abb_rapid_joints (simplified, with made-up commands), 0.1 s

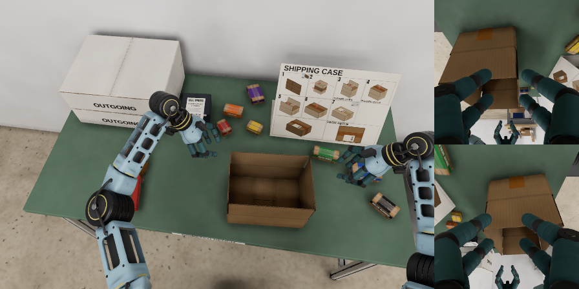R joints 75 37 -44 69 -87 105 31, 565 -200 245, -1 53 -85, -100 -1 0, 35, tips 19 -26 131, 19 26 131, -19 25 131, -19 -25 131. L joints 82 44 -58 70 -75 98 30, 562 211 245, 1 -53 -85, 100 1 0, 35, tips 19 25 131, 19 -26 131, -19 -25 131, -19 25 131. Torso joints 610. Base. Camera 111 71 1062, 49 13 -86, 22 -98 -2
T_ROB_R: MoveAbsJ [75.2,36.9,-43.5,68.6,-86.5,104.8,31.0], v10, fine, tool0;
T_ROB_R: g_MoveTo 35.1;
T_ROB_R: Set_thumb [18.7,-25.5,131.3];
T_ROB_R: Set_index [18.6,25.7,130.9];
T_ROB_R: Set_middle [-18.6,25.1,131.4];
T_ROB_R: Set_ring [-18.6,-25.3,131.0];
T_ROB_L: MoveAbsJ [82.3,43.9,-58.5,70.2,-75.3,97.7,30.1], v10, fine, tool0;
T_ROB_L: g_MoveTo 35.0;
T_ROB_L: Set_thumb [18.6,25.4,130.8];
T_ROB_L: Set_index [18.6,-25.8,130.8];
T_ROB_L: Set_middle [-18.6,-25.2,130.6];
T_ROB_L: Set_ring [-18.6,25.1,130.7];
Set_torso [609.9];
Set_base [0.0,0.0,0.0];

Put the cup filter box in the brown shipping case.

T_ROB_R: MoveAbsJ [75.3,36.8,-43.5,68.5,-86.6,104.8,31.0], v80, fine, tool0;
T_ROB_R: g_MoveTo 34.9;
T_ROB_R: Set_thumb [18.7,-25.2,131.6];
T_ROB_R: Set_index [18.6,25.9,131.5];
T_ROB_R: Set_middle [-18.6,25.3,131.3];
T_ROB_R: Set_ring [-18.6,-25.1,131.1];
T_ROB_L: MoveAbsJ [82.4,43.9,-58.5,70.1,-75.3,97.7,30.0], v300, fine, tool0;
T_ROB_L: g_MoveTo 34.5;
T_ROB_L: Set_thumb [18.6,25.1,130.8];
T_ROB_L: Set_index [18.6,-25.5,131.2];
T_ROB_L: Set_middle [-18.6,-25.2,130.4];
T_ROB_L: Set_ring [-18.6,24.6,130.7];
Set_base [32.3,41.6,-4.9];
